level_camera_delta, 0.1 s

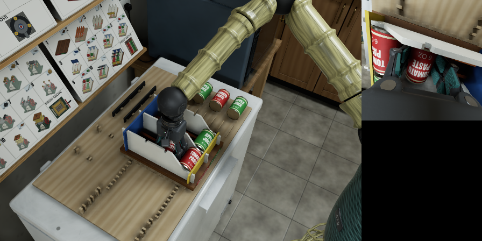R 4 954 706, 0 100 0, -86 0 51, 59. Camera 1884, 3 75 66, 100 -4 0

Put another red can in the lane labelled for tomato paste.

R500500500500500500509
